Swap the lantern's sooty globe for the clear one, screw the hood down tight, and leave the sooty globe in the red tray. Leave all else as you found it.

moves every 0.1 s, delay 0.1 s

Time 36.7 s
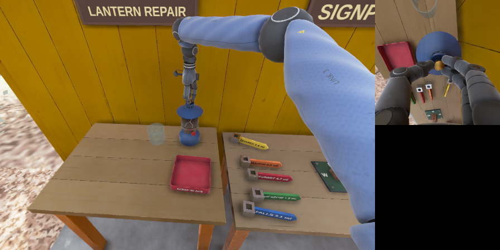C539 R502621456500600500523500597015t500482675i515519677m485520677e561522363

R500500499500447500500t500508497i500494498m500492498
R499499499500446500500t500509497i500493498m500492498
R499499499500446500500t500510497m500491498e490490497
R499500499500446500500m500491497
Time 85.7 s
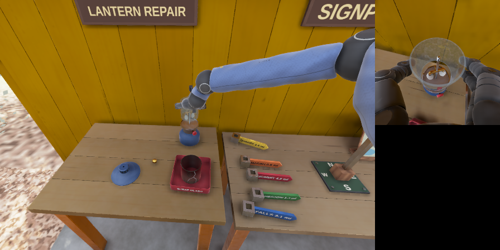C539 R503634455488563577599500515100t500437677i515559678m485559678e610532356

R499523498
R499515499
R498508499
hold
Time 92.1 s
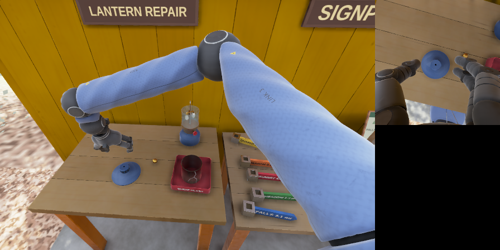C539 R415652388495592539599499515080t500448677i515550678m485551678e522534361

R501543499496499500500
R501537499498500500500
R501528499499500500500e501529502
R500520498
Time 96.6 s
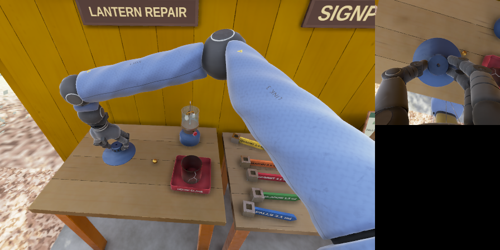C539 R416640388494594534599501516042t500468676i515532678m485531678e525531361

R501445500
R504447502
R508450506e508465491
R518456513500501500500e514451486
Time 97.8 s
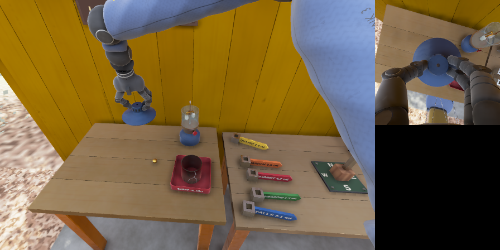C539 R446601411494594534599501515042t500468676i515532678m485531678e550489351

R541498530
R541498531
R542499531
R541499531
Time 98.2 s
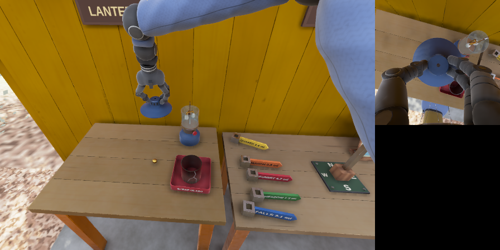C539 R463602425494594534599501515042t500468676i515532678m485531678e564491352

R541498531
R541497531
R541498531e522513504
R540499531
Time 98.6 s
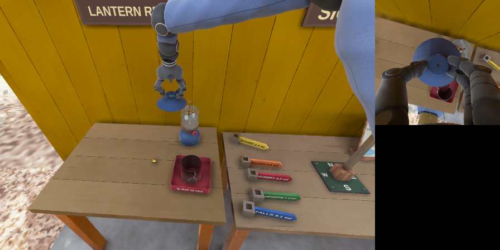C539 R482602439494594534599501515042t500468676i515532678m485531678e576493352

R539500530
R534504525501500499500
R527509520
R515515512
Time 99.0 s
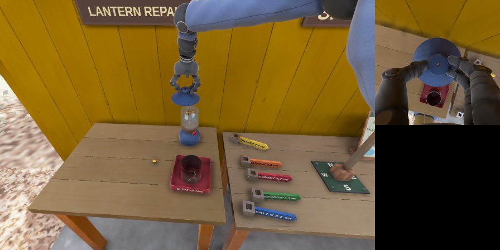C539 R498603452494594534599500515042t500468676i515532678m485531678e584497353

R506517504
R501511500m500484495
hold
hold
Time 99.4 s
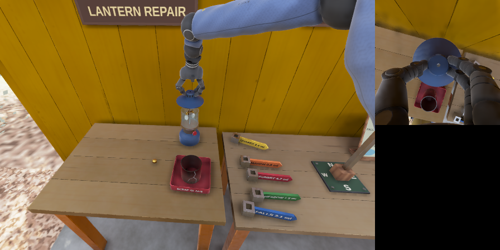C539 R503610456495594534599500515042t500468676i515532678m485531678e586502354

hold
hold
R498498499
R497499499
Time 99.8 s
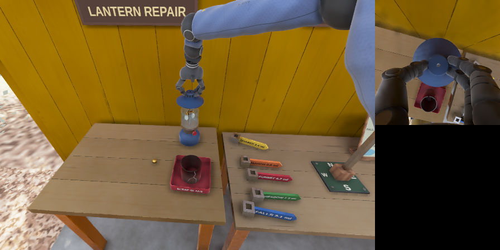C539 R503610456495594534599500515041t500468676i515532678m485531678e586502354

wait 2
R499497498
hold
R499499498
R499501498
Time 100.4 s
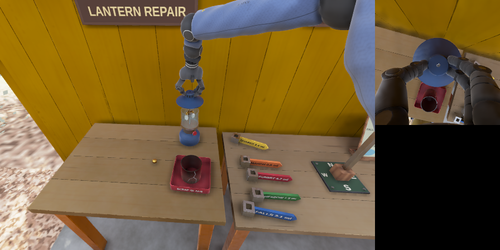C539 R503610456495594534599500515041t500468676i515532678m485531678e585502354

R499503498
R499503498
R499504498
R499504498
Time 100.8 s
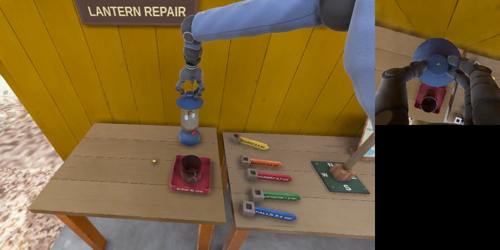C539 R503612456495594534599500515041t500468676i515532678m485531678e586503354

R499504498
R499503499
R499503499
R499504499
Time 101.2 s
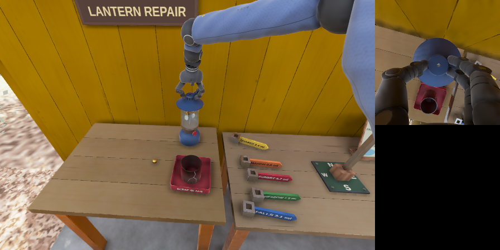C539 R503614456495594534599500515041t500468676i515532678m485531678e586504355

R499504498
R499503498
R499503499
R499504499
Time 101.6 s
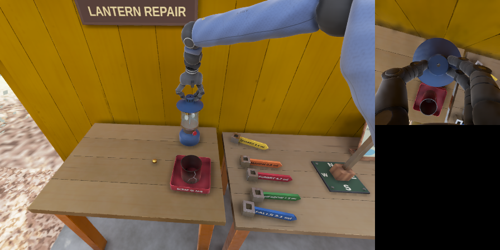C539 R503617455495594534599500515041t500468676i515532678m485531678e586505355

R499504499
R499503499
R499503499
R498504498
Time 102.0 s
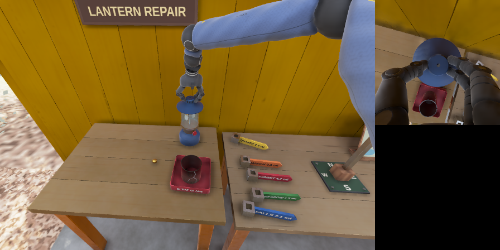C539 R503619456495594534599500515041t500468676i515532678m485531678e586507356

R498504498
R499504499
R499504499
R499503498
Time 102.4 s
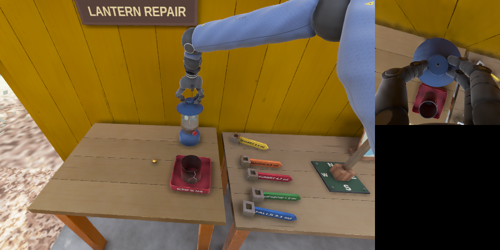C539 R503622456495594534599500515041t500468676i515532678m485531678e586508357

R499503498
R499503499
R499504499
R499503498
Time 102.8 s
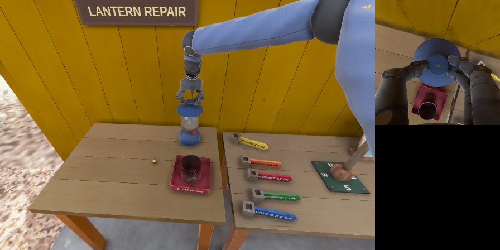C539 R503624456495594534599500515041t500468676i515532678m485531678e586510357

R499503498
R499504499
R499504499
R499504498
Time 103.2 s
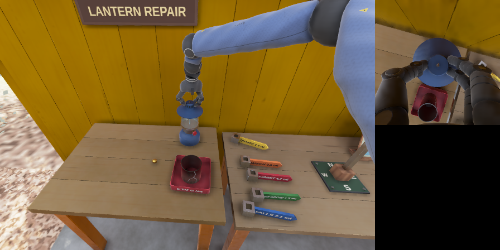C539 R503627456495594534599500515041t500468676i515532678m485531678e586511358

R499503498
R499498499
hold
hold
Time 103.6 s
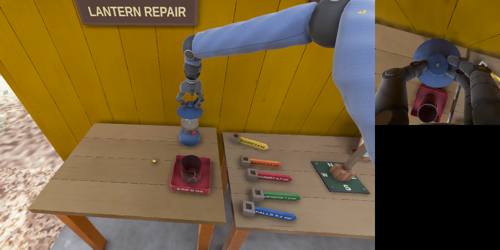C539 R503627456495594534599500515041t500468676i515532678m485531677e586512358

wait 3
Rt500515496i500487497m500487496
Rt500506499i500495499m500495499
R499497499t500499500i500501500m500501500
R499496499t500498500i500502500m500502500
R499490499t500497500i500503500m500503500
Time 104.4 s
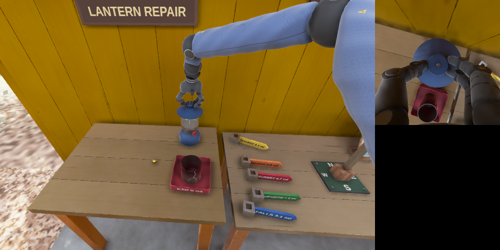C539 R503627456495594534599500515044t500466676i515533678m485532678e586512358

R499483498500500500500
R498473498
R495468496499500500500i500501500m500501500
R484470487498500500500t500499500i500501500m500501500
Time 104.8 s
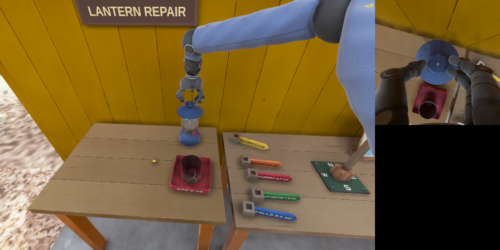C539 R503621455495594534599500515049t500464676i515535678m485535678e586508356

R472479475497500499500m500502500
R463488468496500499500t500499500
R460495466496500499500
R459500465495500499500
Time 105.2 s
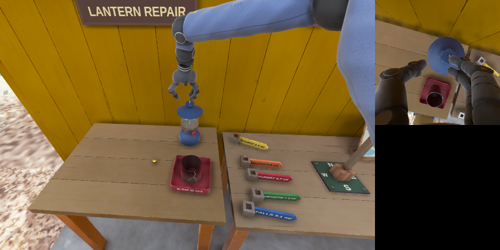C539 R493612447495595531599500515051t500463676i515536678m485536678e581502355

R459499464495500499500
R459499464496500499500
R459499464496500499500
R459500464495500500500
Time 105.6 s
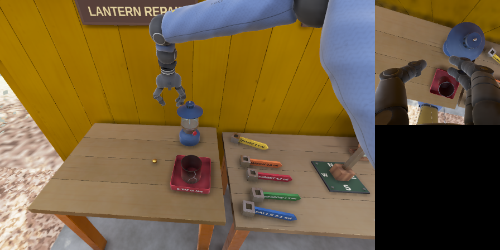C539 R476612432496597525599500515051t500463676i515536678m485536678e570501356

R459503464495500500500
R461512466494500499500e467507503
R465521469494500499500
R471532475494500499500
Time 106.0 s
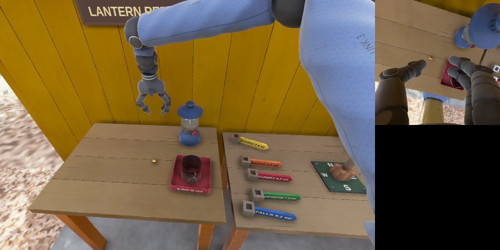C539 R460614417497598518599500515051t500463676i515536678m485536678e558501357

R479542482494500499500
R488549490495500500500
R495551495496500500500
R498552498496500500500
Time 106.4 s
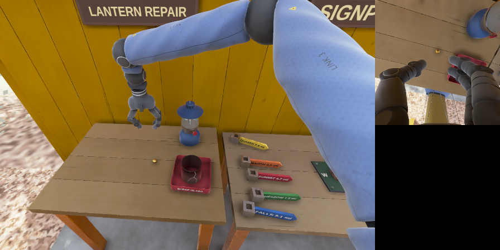C539 R451631409499600510599500515051t500463676i515536678m485536678e549512360

R499552499496500500500
R500552499496500499500
R500551499496500499500
R499551499
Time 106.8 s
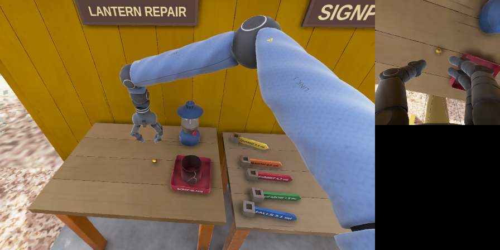C539 R450654408500600503599500515051t500463676i515536678m485536678e544528364

R500549500499500500500
R500543499
R500536499
R500527498
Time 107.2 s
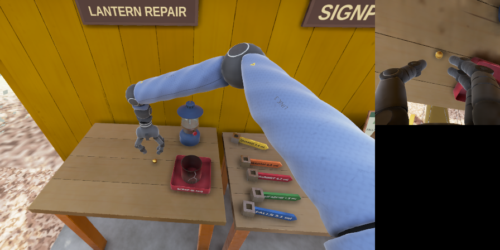C539 R450676408500600499599500515051t500463676i515536678m485536678e540543365

R500518499
R500509499
hold
hold
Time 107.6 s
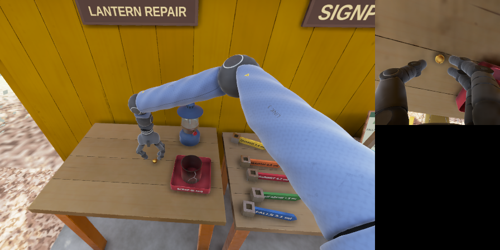C539 R450685408500600500599500515051t500463676i515536678m485536678e539549365

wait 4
R500499500
hold
R500499499
hold
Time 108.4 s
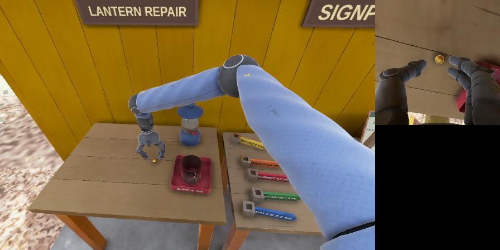C539 R450685408500600500599500515051t500463676i515536678m485536678e539549365

R500499499
R500501499t500503501i500496500m500497501
R503510499500499500500t500511501i500488500m500489501
R505519500t500511500i500488500m500489500
R504521500t500513500i500488500m500487500
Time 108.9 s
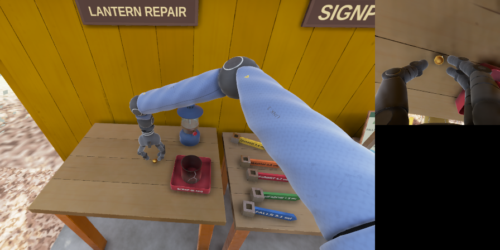C539 R451688408500600500599500516039t500469677i515530678m485531679e539550366

R501517499t500513500i500488500m500487500
R499509499t500511500i500489500m500488500
Rt500503499i500496499m500497499
R500500499t500505497i500495497m500497498
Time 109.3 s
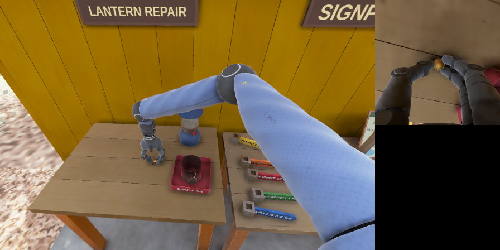C539 R452694408500600500599500516015t500481677i515519679m485518679e539555366

Rt500509495i500492496m500494496
Rt500511495i500491496
Ri500491497m500493498
hold
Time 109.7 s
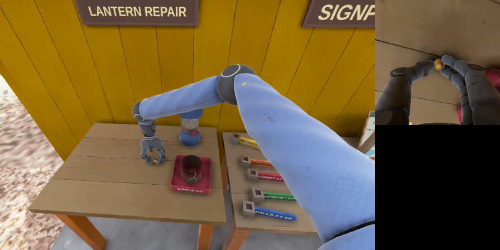C539 R452694408500600500599500516014t500482676i515519677m485518677e539555366

hold
Ri500490497
hold
hold
R500493499
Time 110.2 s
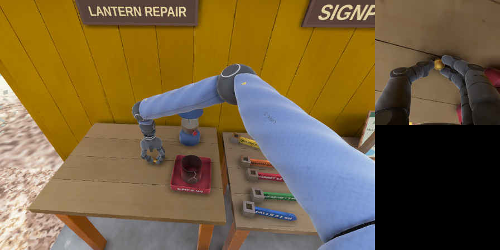C539 R452694408500600500599500516014t500482676i515519678m485518678e539555366

R500485499500499500500
R500476499500498500500
R499469499500498500500
R499460500500497500500
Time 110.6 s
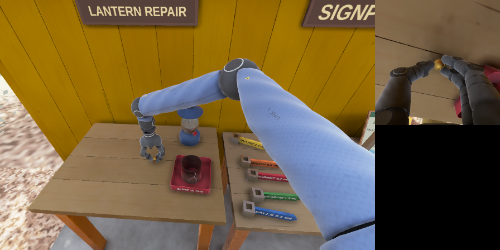C539 R452687408500600500598500517014t500482675i515519678m485518678e540551366

R499454499500497500500
R500449499499497500500
R499447499499496500500
R500446499499496499500
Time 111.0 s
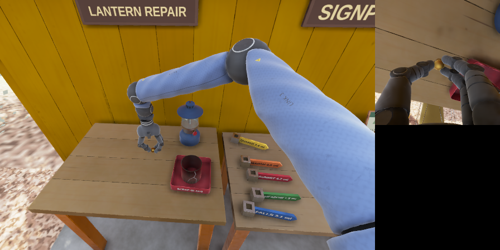C539 R452668408499600500598501522014t500482675i515519678m485518678e543539365

R499446499500496499500e499463493
R499446499500497500500
R499447499499497500500
R499447500499496500500
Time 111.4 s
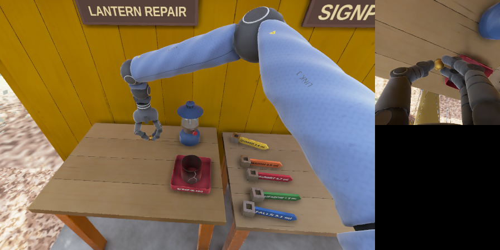C539 R452645408500600500596500527014t500482675i515519678m485518678e545522363

R499447500500496499500
R501446500500496499500
R503447502499496500500
R509450508499495500500
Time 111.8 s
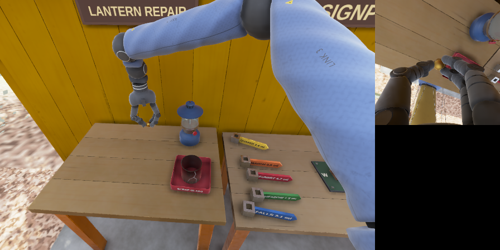C539 R452622409500600500594500533014t500482675i515519678m485518678e546508358

R516454515500495500500e499463484
R525462522500495500500e500466485
R531471527500496500500
R535484532500496500500
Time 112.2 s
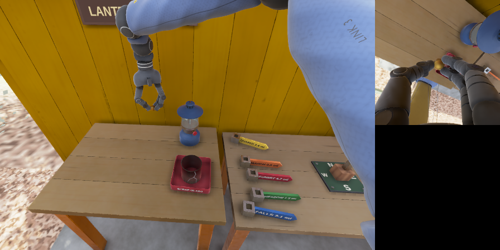C539 R461605417500600500592500540014t500482675i515519678m485518678e548492352

R537492535500496499500
R538497535500496499500
R537498534500496500500
R537498534500496500500
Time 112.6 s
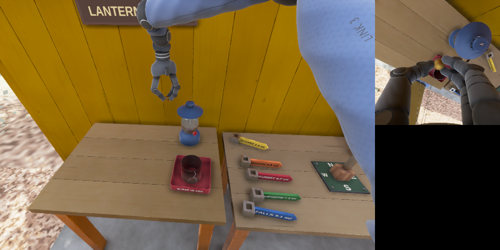C539 R476602432500600499589501545014t500482675i515519678m485518678e552491351

R537498534501497499500
R537499534501497499500t500509497
R535499532501496499500
R531501528501496500500
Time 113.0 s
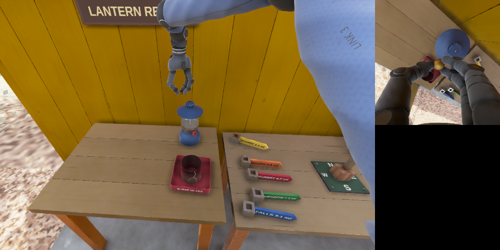C539 R493602447500600499587501550014t500482676i515519678m485518678e553493353

R525504523
R516510515501499499500
R507514506
R501510500
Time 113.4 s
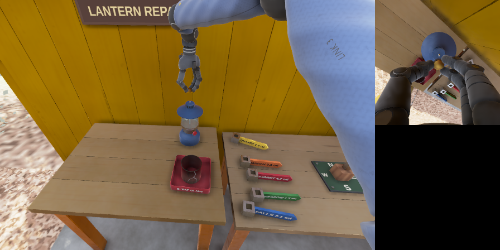C539 R502605456500600499585500553014t500482676i515518678m485517678e552498355

hold
hold
hold
hold
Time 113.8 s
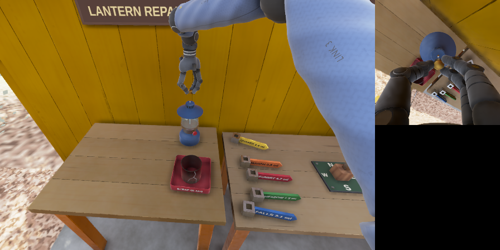C539 R503607456500600500585500553014t500482676i515518678m485517678e553499355

hold
hold
hold
R498498498
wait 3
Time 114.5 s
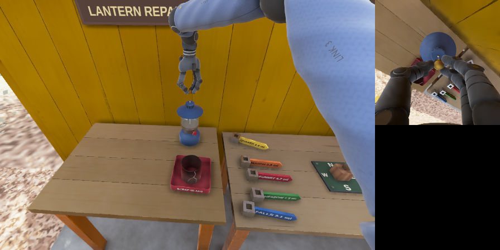C539 R502607456500600500585500553014t500482676i515518678m485517678e553499355

R498510499
R498521498
R499525498
R499520499500500501500
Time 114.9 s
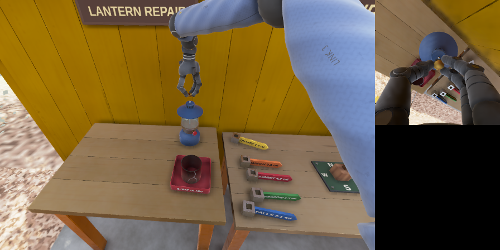C539 R502613456500600500585500553014t500481676i515518678m485517678e553501356

R499511499
hold
hold
hold
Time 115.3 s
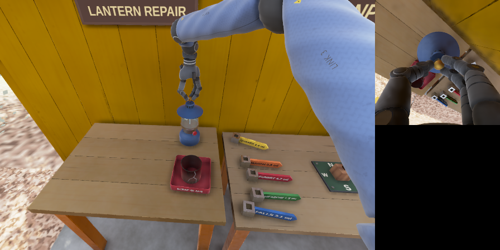C539 R502617456499600500585501553014t500481676i515518678m485517678e554504357

hold
R498501498
R498503498500500499500
R499504498
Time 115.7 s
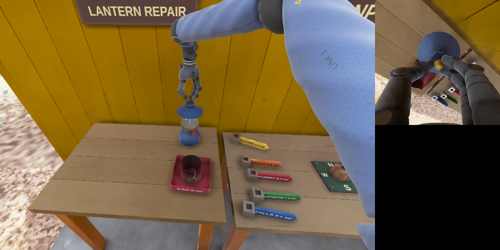C539 R502618456500600500585501553014t500481676i515518678m485517678e555504358

R499504499
R499504499
R499498498
hold
